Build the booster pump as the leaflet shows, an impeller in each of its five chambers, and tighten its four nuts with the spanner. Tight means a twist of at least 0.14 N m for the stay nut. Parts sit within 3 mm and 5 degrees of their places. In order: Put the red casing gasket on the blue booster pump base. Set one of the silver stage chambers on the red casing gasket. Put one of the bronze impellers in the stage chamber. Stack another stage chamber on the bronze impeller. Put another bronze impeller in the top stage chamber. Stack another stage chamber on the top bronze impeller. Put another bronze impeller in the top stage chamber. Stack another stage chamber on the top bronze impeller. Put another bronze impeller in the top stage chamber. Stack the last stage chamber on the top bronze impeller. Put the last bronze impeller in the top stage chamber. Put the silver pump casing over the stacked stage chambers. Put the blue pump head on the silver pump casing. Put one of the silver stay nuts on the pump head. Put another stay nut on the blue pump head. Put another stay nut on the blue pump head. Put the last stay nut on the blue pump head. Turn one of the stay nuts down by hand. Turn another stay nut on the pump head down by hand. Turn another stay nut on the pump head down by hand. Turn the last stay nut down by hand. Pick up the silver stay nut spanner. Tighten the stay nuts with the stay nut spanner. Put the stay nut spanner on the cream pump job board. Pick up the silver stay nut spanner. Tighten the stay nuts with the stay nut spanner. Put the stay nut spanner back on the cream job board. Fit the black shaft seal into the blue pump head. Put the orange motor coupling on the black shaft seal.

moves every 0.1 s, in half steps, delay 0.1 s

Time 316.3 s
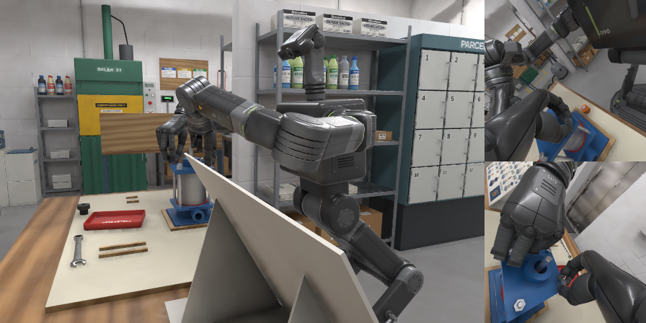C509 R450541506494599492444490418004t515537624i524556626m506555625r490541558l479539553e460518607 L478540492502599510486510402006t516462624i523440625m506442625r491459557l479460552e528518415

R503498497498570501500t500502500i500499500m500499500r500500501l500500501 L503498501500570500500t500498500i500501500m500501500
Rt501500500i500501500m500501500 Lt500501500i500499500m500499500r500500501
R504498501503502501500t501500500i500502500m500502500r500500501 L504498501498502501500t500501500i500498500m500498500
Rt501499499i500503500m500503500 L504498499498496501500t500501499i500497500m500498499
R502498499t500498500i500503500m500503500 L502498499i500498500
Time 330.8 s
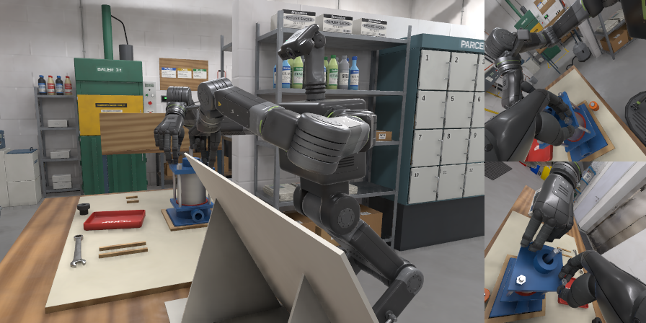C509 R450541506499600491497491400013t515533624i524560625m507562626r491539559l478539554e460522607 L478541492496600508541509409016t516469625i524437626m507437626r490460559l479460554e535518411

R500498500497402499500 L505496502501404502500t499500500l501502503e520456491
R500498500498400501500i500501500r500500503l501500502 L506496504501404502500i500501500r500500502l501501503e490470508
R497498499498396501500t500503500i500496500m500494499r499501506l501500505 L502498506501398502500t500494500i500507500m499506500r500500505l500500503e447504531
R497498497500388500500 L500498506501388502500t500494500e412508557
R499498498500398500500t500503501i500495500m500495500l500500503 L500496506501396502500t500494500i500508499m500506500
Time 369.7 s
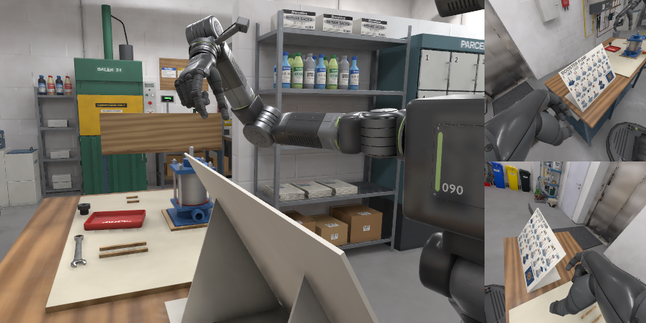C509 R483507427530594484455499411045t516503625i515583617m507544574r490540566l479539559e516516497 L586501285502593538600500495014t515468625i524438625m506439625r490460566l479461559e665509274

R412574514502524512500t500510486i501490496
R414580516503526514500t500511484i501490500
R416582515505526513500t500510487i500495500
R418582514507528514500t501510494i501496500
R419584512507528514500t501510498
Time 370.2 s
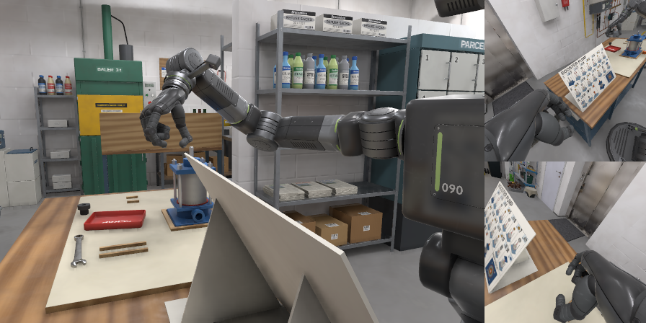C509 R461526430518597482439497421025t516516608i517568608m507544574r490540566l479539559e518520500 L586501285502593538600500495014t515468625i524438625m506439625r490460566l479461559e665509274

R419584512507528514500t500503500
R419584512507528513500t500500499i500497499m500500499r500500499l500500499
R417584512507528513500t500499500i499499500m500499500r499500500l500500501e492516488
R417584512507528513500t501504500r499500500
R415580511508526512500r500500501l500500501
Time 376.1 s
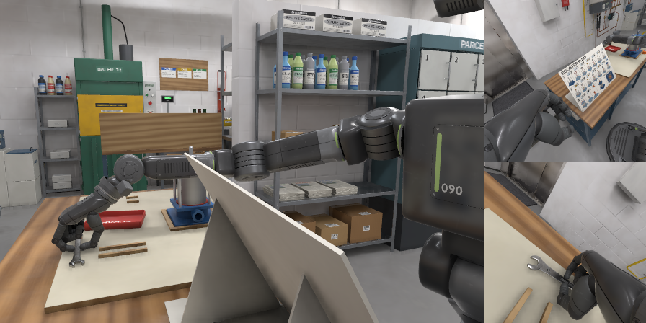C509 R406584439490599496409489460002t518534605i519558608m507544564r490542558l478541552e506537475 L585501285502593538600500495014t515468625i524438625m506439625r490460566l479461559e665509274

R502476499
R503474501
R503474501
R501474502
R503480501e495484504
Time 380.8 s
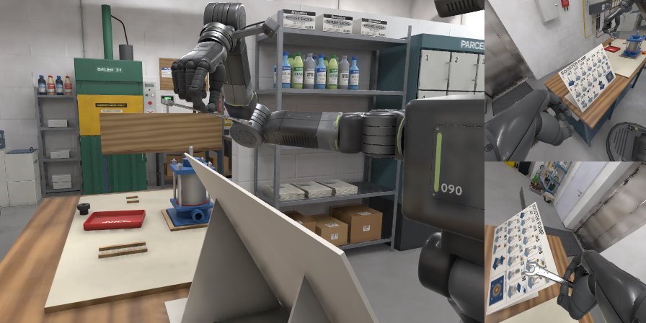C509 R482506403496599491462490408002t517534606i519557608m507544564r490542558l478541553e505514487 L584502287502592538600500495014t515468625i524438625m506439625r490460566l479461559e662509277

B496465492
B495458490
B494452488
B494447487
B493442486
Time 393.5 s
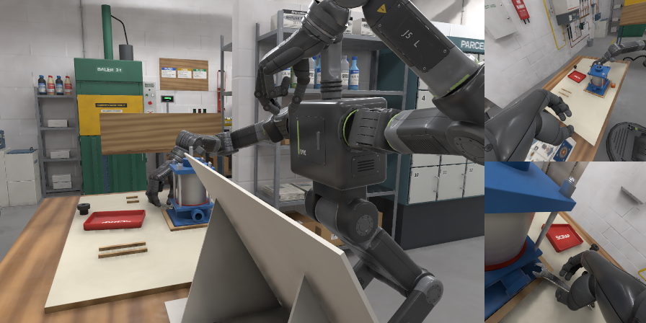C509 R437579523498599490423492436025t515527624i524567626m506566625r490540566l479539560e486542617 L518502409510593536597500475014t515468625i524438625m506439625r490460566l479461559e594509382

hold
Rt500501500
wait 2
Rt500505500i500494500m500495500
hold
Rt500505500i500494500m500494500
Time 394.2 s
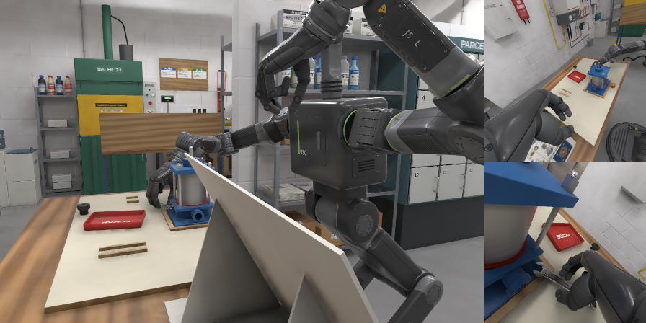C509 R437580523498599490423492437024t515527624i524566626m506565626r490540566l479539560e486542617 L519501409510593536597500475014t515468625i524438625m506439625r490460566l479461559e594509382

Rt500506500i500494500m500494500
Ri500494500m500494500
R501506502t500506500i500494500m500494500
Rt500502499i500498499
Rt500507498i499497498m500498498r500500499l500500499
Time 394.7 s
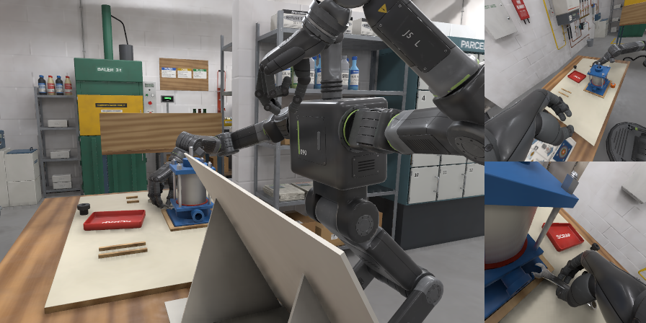C509 R437580523498599490423492437011t515531625i524557626m506557626r490540566l479539560e486542617 L519501409509593536597500475014t515468625i524438625m506439625r490460566l479461559e594509382

Rt500511497i499495498m500496497r500500497l500500497
Rt501513496l501500497
Rr500500497
Ri499495498m499495498r500500497l501501498
Ri498494498r500500497l500500498
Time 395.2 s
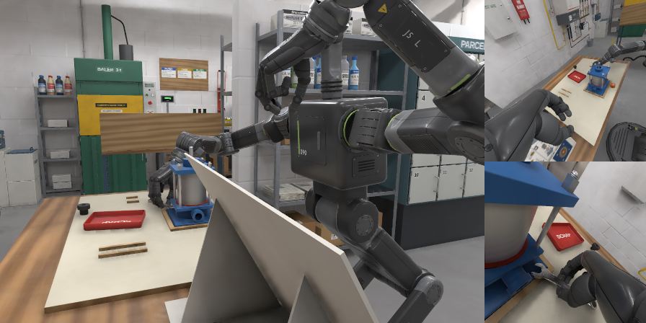C509 R437580524498599490423492437010t515532624i524556626m507556625r490540563l479540557e486542617 L519501409509593536597500475014t515468625i524438625m506439625r490460566l479461559e594509382

Rr500500497l500500498
R500504500r500500497l500500498
hold
R500500500t501512497r500501497l500501498
R498496501
R497490503
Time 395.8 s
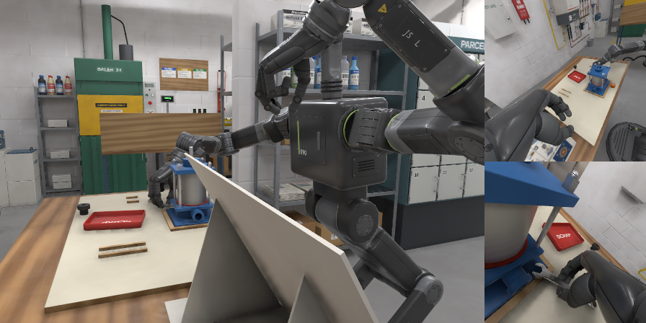C509 R437580523498599490423492437009t515532624i524556626m506556625r490540559l479540553e486542617 L519501409509593536597500475014t515468625i524438625m506439625r490460566l479461559e594509382

R496482506r499501499l500501498
R494476508
R493474511i500497499m500497499r500501499
R490472514r500502499
R489468517t500504499
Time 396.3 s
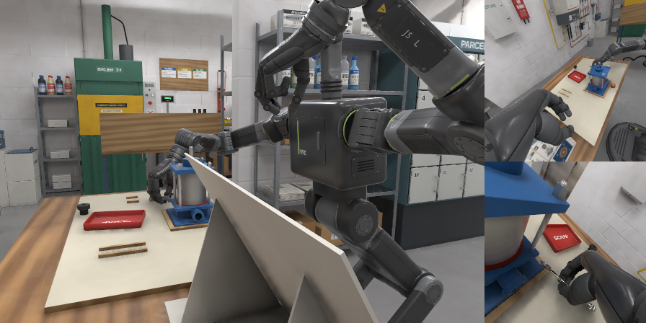C509 R436577525498599490423492437000t516540623i523552625m506553624r490541557l478542551e486541618 L518501409510593536597500475014t515468625i524438625m506439625r490460566l479461559e594509382

R488466515
R491468512t500505499m500497499
R494480508
Ri499497500
Rt500505499
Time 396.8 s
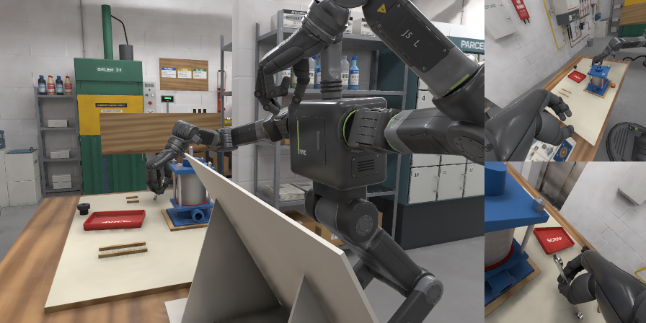C509 R434570527498599490423492436000t516541623i523552624m506552624r490543556l478542551e486538619 L518501409510593536597500475014t515468625i524438625m506439625r490460566l479461559e594509382

Ri499496499m500497499
Rt500506498
Ri500496499m500496499
R502500499
R505504496
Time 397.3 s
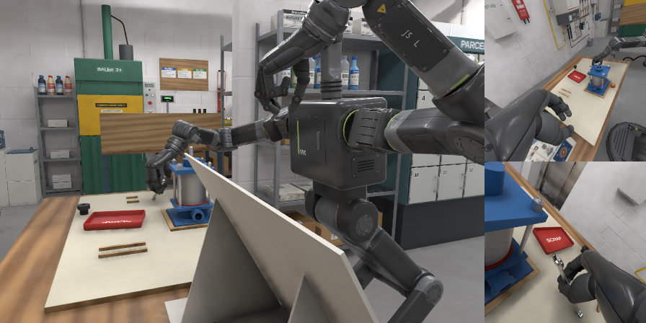C509 R434570528498599490423492437000t516541623i523551625m506551624r490543556l478542551e486538619 L518501409510593536597500475014t515468625i524438625m506439625r490460566l479461559e594509382

R508512493t500507498i499496498
R509516490
R511520490
R513522489i499496499
R511522490
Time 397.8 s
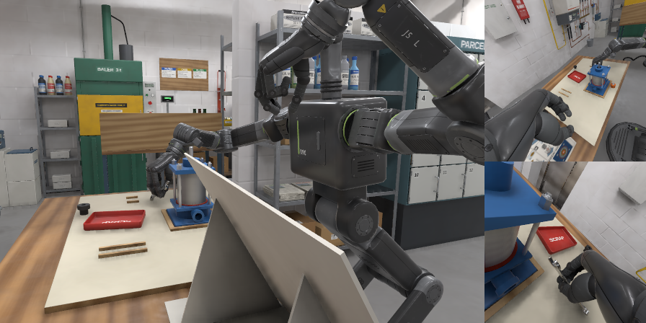C509 R435573526498599490423492437000t515542623i524550625m507550625r490543556l478542551e486539618 L518501409510593536597500475014t515468625i524438625m506439625r490460566l479461559e594509382

R509520490
R506518494m499497498
R505516496
R502514499
R503512501m500497499
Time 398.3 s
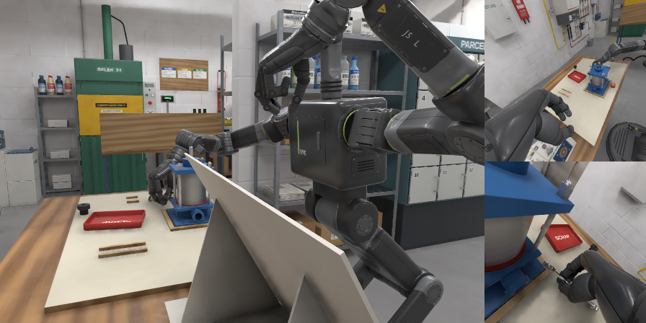C509 R437578523498599490423492436000t515542623i524550625m506550624r490543556l478542551e486542617 L518501409510593536597500475014t515468625i524438625m506439625r490460566l479461559e594509382

R501508502
hold
hold
Rt501507498
hold
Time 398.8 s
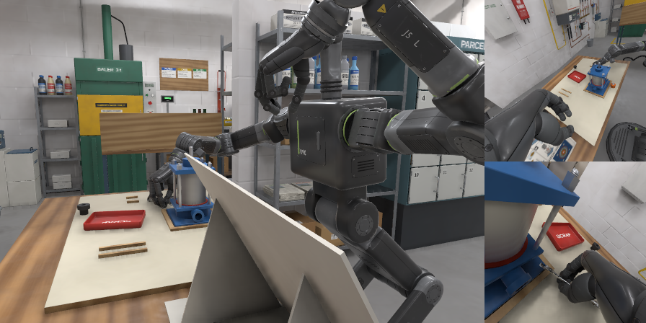C509 R437581523498599490423492437000t515542623i524550625m506550624r490543556l478542551e486543617 L518501409510593536597500475014t515468625i524438625m506439625r490460566l479461559e594509382

Rt501506498
Rt500502499i499498499m500499499
Rt500499500i500501500m500501500
Rt500499500
Rt500498500i500504500m500504500r500500501l500500501
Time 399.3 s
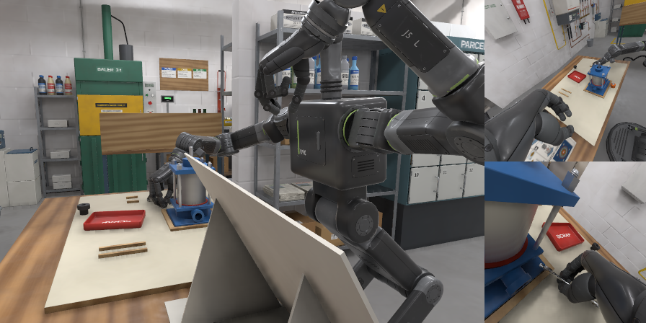C509 R437580523498599490423492437000t515541624i524551625m506550624r490543556l478542551e486543617 L518501409510593536597500475014t515468625i524438625m506439625r490460566l479461559e594509382

Rt500491500i500507499m500510500r500498504l500498504
Rt500485501i501519501m500515501r500499503l500499503
Rt500486501i500513501r500498506l501498505
Rt500490500i500508500r500500504l501500503
Rt499494500i499500499r500500504l500500503
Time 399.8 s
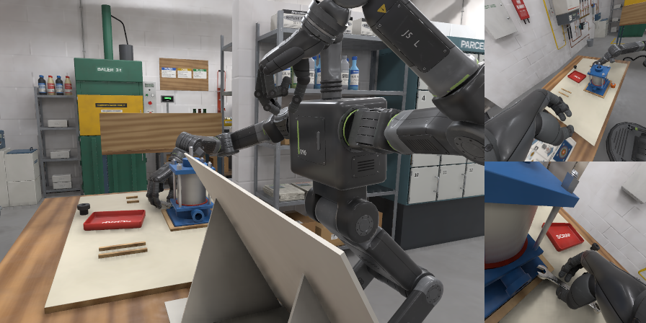C509 R437580523498599490423492437022t515528624i524566626m506564625r490541560l478540554e486543617 L519501409510593536597500475014t515468625i524438625m506439625r490460566l479461559e594509382

Rt499496500r500500502l500500502
Rr500500502
Rl500500501
Rr500500502l500500501
Rr500499501
Rr500499501
hold
Rt500499501l501499501
R501494502
R503486501
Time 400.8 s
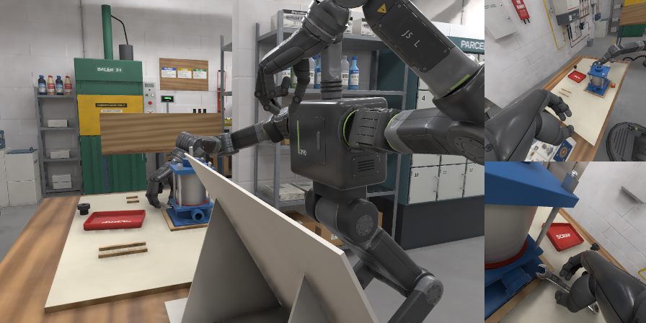C509 R437580523498599490423492437027t515524624i524566625m506566626r490540566l478539559e486543617 L519502409510593536597500475014t515468625i524438625m506439625r490460566l479461559e594509382

R500474500t499500500
R500466500t500503500
R500466500t500504500e491482499
R501470502
R501482502
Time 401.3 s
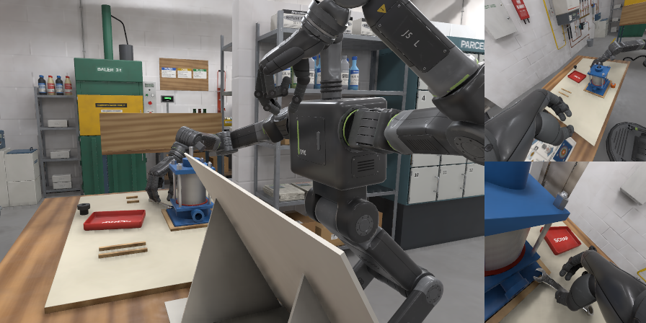C509 R437575523498599490423492436026t515525625i524566625m506566626r490540566l479539560e485540617 L518502409510593536597500475014t515468625i524438625m506439625r490460566l479461559e594509382

hold
hold
hold
R499506504500502500500
R497514510501504502500
R498524511501506502500
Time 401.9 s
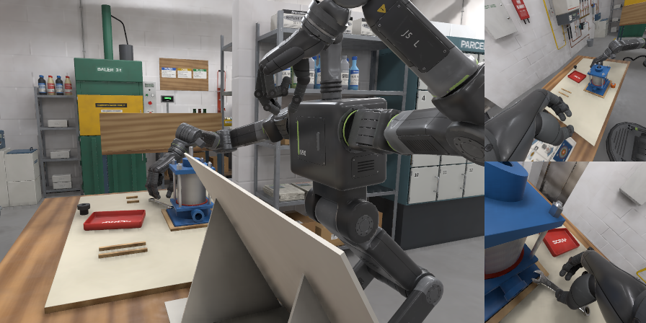C509 R437573523498599490423492437024t515527625i524566625m506566626r490540566l479539560e485539617 L518501409510593536597500475014t515468625i524438625m506439625r490460566l479461559e594509382

R498528511
R501528508
R499522504500502500500
R501516502
R500512500
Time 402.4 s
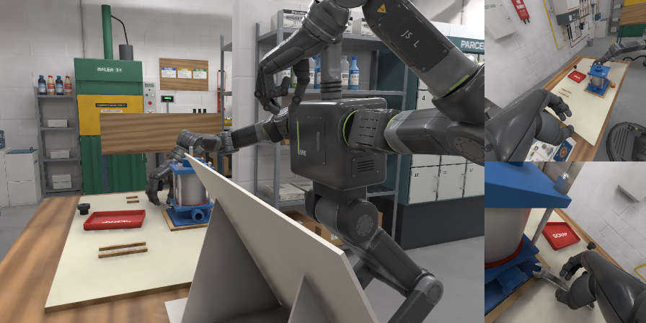C509 R437579525497599490421492439024t515527625i524566625m506566626r490540566l479539560e487541618 L518501409510593536597500475014t515468625i524438625m506439625r490460566l479461559e594509382

hold
hold
Rt500501499
hold
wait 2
Rt500504500i500497500m500495500
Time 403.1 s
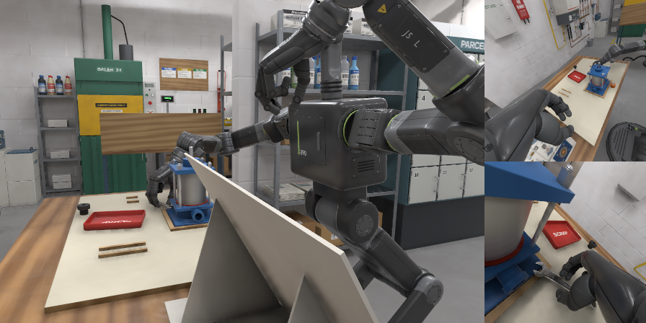C509 R437580525497599490421492439024t515527624i524566625m506566626r490540566l479539560e487542618 L519501409510593536597500475014t515468625i524438625m506439625r490460566l479461559e594509382

Ri500496501
Ri500496500m500494499
Rt500504500i500495500m500494500
Ri500494500m500495500
Rt500504500i500495500m500495500
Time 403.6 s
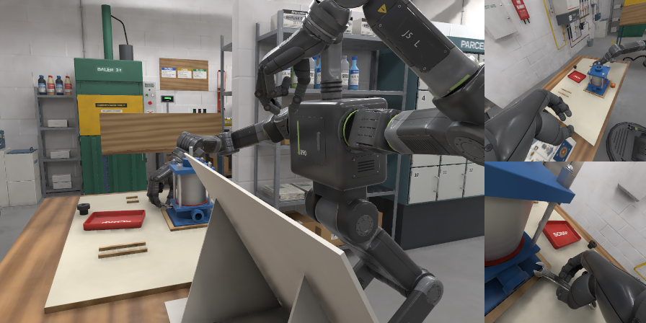C509 R437580525497599490421492439014t515531624i524561625m506559625r490540566l479539560e487542618 L519501409510593536597500475014t515468625i524438625m506439625r490460566l479461559e594509382

Rt500504500i500494500m500499500
Rt500499500
Rt501504499i500497499m500497499l500500499
Rt501509498i499496498m500495498r500500497l500500498
Rt501511497i499496498m500495498l501500497
R501504502t501512497i499495498m500495498r500500497
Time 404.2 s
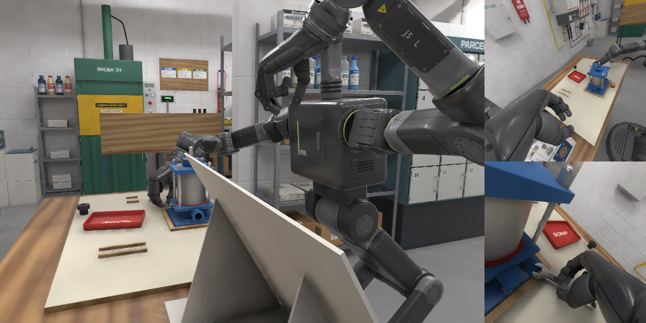C509 R437580525497599490421491439010t515531625i524556626m506556626r490540565l479539558e487542618 L519501409510593536597500475014t515468625i524438625m506439625r490460566l479461559e594509382

Rr500500497l501501497
Rr500500497
Rm499494498r500500497l500500498
Rr500500497l500500498
hold
R501502502r500501497l500501498
R501498502
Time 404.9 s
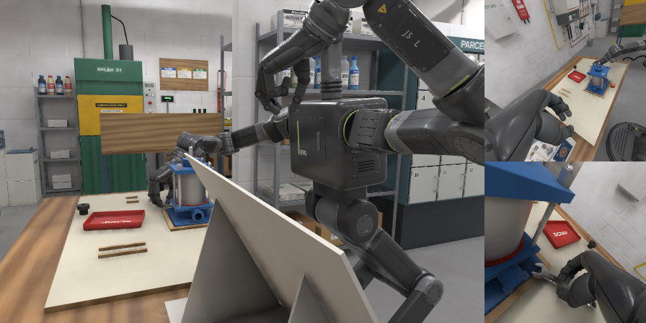C509 R437580525497599490421491439009t515532624i524556625m506556626r490540559l479540553e487542618 L519501409510593536597500475014t515468625i524438625m506439625r490460566l479461559e594509382

R499492503
R498486505r499501499l500501499
R494478508
R493476511
R492472513r500501499l500501499
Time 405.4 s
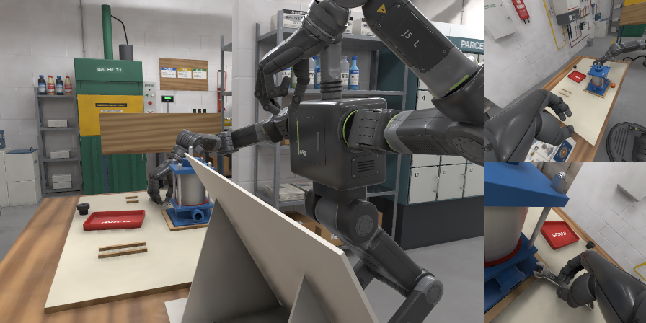C509 R436578526497599490421492439010t515532624i524556625m506556626r490541557l478541552e487541618 L518501409510593536597500475014t515468625i524438625m506439625r490460566l479461559e594509382

R490470514
R488468515
R490466514
R493474511
hold
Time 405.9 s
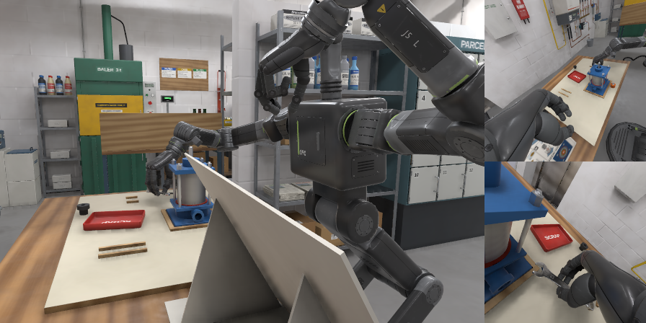C509 R433571529497599490421492439009t515532624i524556625m506556626r490542556l478542551e487538620 L518501409510593536597500475014t515468625i524438625m506439625r490460566l479461559e594509382

hold
hold
R501492502
R501486502
R501476502500498500500
R502470499502496499500
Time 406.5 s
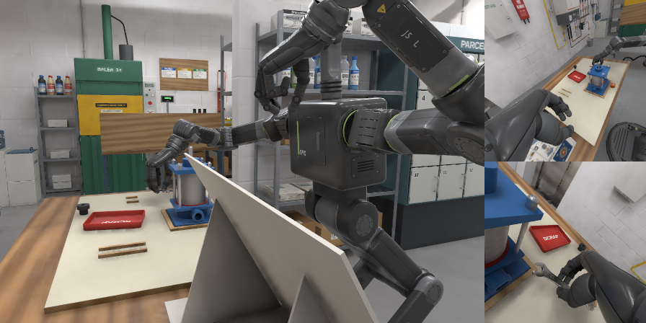C509 R433569530497599490421492439009t515532624i524556625m506556626r490542556l478542551e487537620 L518501409510593536597500475014t515468625i524438625m506439625r490460566l479461559e594509382

R501460497503492501500
R501450496503486501500
R499434492503478503500
R498422488505472502500
R499414479506466504500
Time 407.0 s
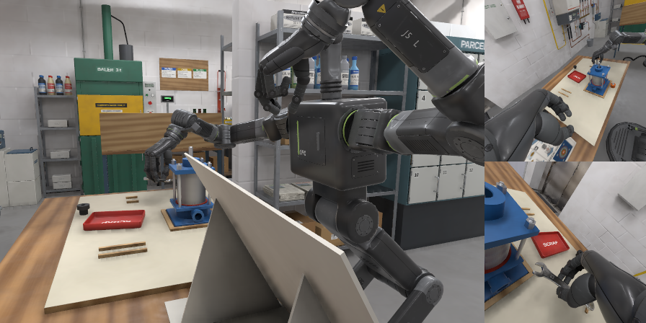C509 R433559529497600492427492432009t515532624i524556625m506556626r490542556l478542551e484534618 L518501409510593536597500475014t515468625i524438625m506439625r490460566l479461559e594509382

R498414469508464504500e464468460
R495416457506462506500
R492424448506462506500
R492444437506464506500
R490468431504468505500
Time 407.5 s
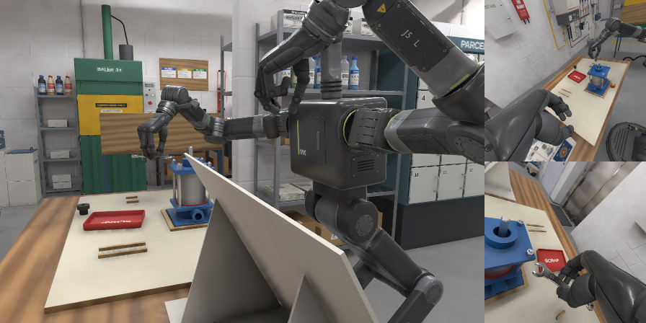C509 R432539520495600496451494413009t515532624i524556625m506556626r490542556l478542551e475527607 L518501409510593536597500475014t515468625i524438625m506439625r490460566l479461559e594509382

R493502445504474505500
R498528469501482504500
R501536491
R503528501
R501514504
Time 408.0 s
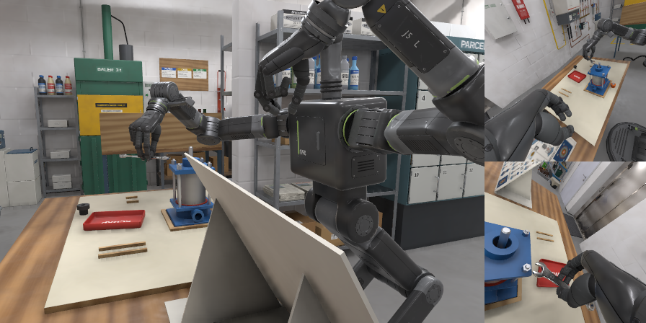C509 R430540509492600498469495405009t515532624i524556625m506556626r490542556l478542551e470527596 L518502409510593536597500475014t515468625i524438625m506439625r490460566l479461559e594509382

hold
hold
hold
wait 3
R501496504
hold
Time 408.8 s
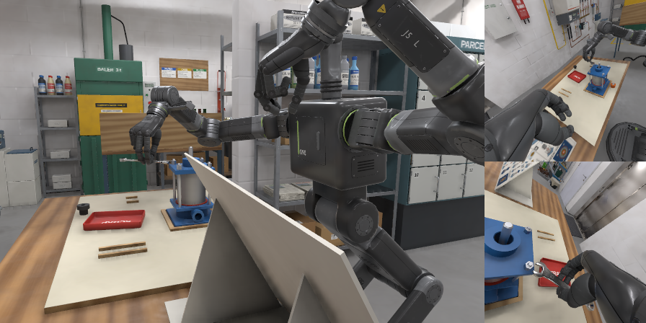C509 R430542509492600497469495405009t515532624i524556625m506556626r490542556l478542551e471528597 L518502409510593536597500475014t515468625i524438625m506439625r490460566l479461559e594509382

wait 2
R505498502
R510498503
R511498502
R510498503
R507498502
R507498502
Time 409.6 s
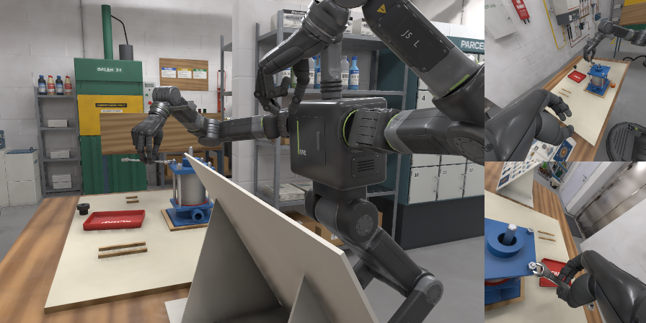C509 R432542509492600497469495405009t515532624i524556625m506556626r490542556l478542551e471528597 L518502409510593536597500475014t515468625i524438625m506439625r490460566l479461559e594509382

hold
R507498502
hold
hold
hold
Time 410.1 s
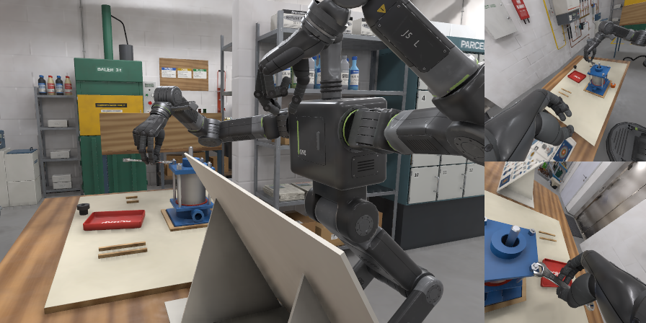C509 R433542509492600497469495405009t515532624i524556625m506556626r490542556l478542551e471528598 L518502409510593536597500475014t515468625i524438625m506439625r490460566l479461559e594509382

R505496502
R507496502
R510496503
R510498503
R510498503
R507498502500502500500
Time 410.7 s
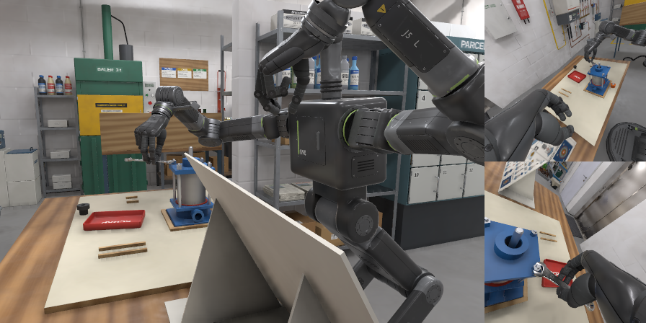C509 R434542509492600497469495405009t515532624i524556625m506556626r490542556l478542551e471528598 L518502409510593536597500475014t515468625i524438625m506439625r490460566l479461559e594509382

R507498508500512500500m500494497r500501500
R507498513500522500500
R508498516500528500500
R508496516500528500500
R507496513500520500500
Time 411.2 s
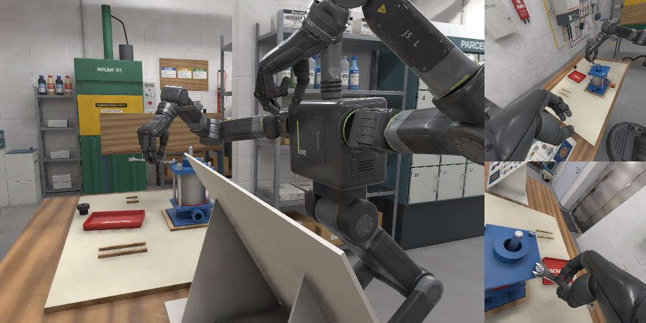C509 R435542511492600499457495410009t515532624i524557625m507556626r490543556l478542551e472528600 L518502409510593536597500475014t515468625i524438625m506439625r490460566l479461559e594509382

hold
hold
hold
R505498509500510500500
R509498514500520500500
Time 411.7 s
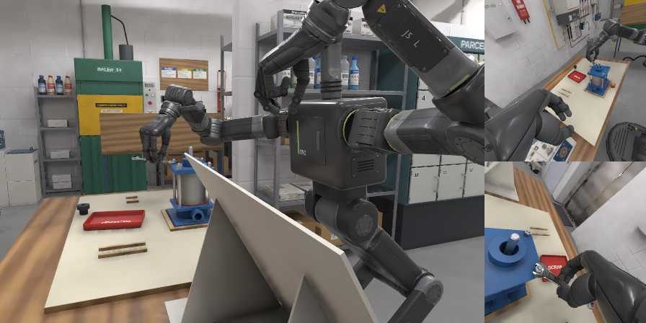C509 R436542512491600499449495414009t515532624i524557625m507557626r490543556l478542551e473528601 L518502409510593536597500475014t515468625i524438625m506439625r490460566l479461559e594509382

R510498518501528502500t502511497m499492496
R510498516500526500500e501488510
R508498512502518499500e500490506
hold
R503496503500502500500
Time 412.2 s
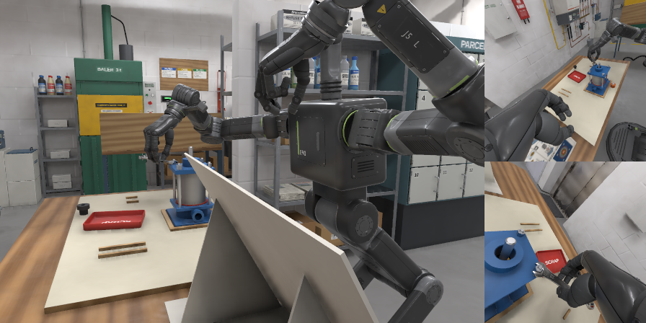C509 R437542515491600501435495424009t515532624i524557626m507556626r490543556l478542551e473527603 L518502409510593536597500475014t515468625i524438625m506439625r490460566l479461559e594509382

hold
hold
R507498508500514500500
R511498513500526500500
R514498516500534500500
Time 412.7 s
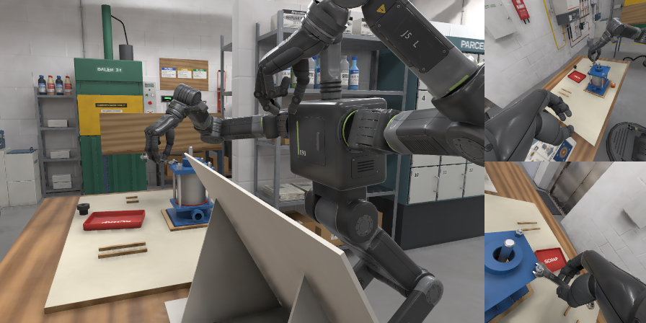C509 R438542515492600502430495429009t515532624i524557626m507557626r490543556l478542551e473526603 L518502409510593536597500475014t515468625i524438625m506439625r490460566l479461559e594509382

R516498516500534500500
R513498512500524500500
hold
hold
R503498503
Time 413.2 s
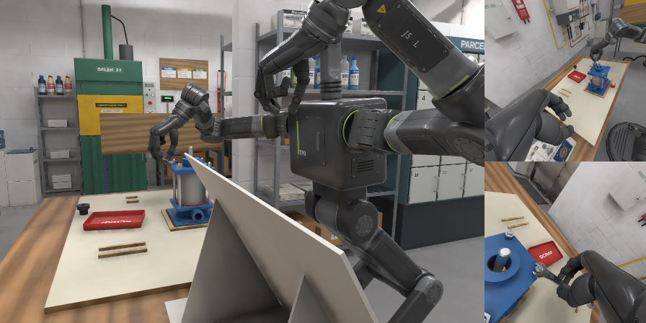C509 R440542517492600503418495443009t515533624i524557626m507557626r490543556l478542551e473526603 L518502409510593536597500475014t515468625i524438625m506439625r490460566l479461559e594509382

hold
R506498504502506499500
R512498509502516499500
R515498512500526500500
R517498513500530500500
R516498509500526500500
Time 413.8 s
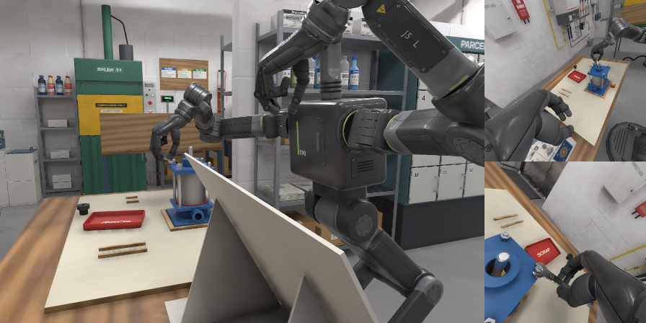C509 R441542518492600504412495454009t515533624i524557626m507557626r490543556l478542551e472525602 L518502409510593536597500475014t515468625i524438625m506439625r490460566l479461559e594509382

R511498507
hold
hold
R511498507502512499500
R515498507502520499500
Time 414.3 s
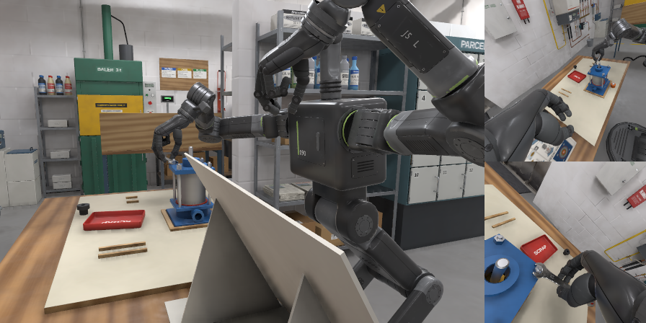C509 R443542519492600505408495462009t515533624i524557626m507558626r490543556l478542551e472525600 L518502409510593536597500475014t515468625i524438625m506439625r490460566l479461559e594509382

R513498506500518500500
R508498506
hold
hold
hold
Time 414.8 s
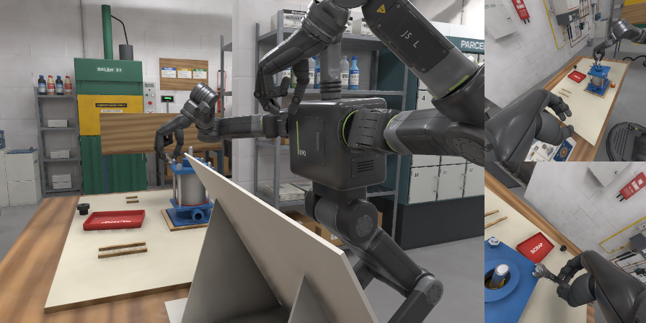C509 R444542520493600505404494472009t515534624i524558626m507558626r490543556l478542551e471525598 L518502409510593536597500475014t515468625i524438625m506439625r490460566l479461559e594509382

R512498504502512499500e496482495
R517498507502522499500e494472489
R515498507502520499500e495476491
hold
hold
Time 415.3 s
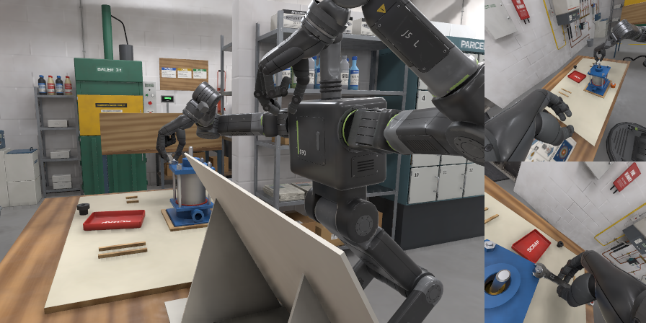C509 R445542520493600507402494482009t515534624i525558626m507559627r490543556l478542551e470521597 L518502409510593536597500475014t515468625i524438625m506439625r490460566l479461559e594509382

Rt502508498i498493498m499489495
hold
R508498504499504498500
R512498504499510498500e497490497
R512498504500512500500e497484491
hold
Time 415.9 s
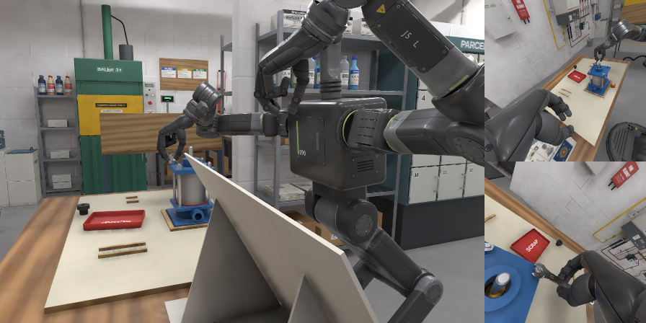C509 R446542520494600506401495486009t515534624i524558626m507559627r490543556l478542551e470520596 L518502409510593536597500475014t515468625i524438625m506439625r490460566l479461559e594509382

R508498504
hold
hold
R503500501501490497500e503490509
R498500501501482497500e507482521
R494498500499476498500
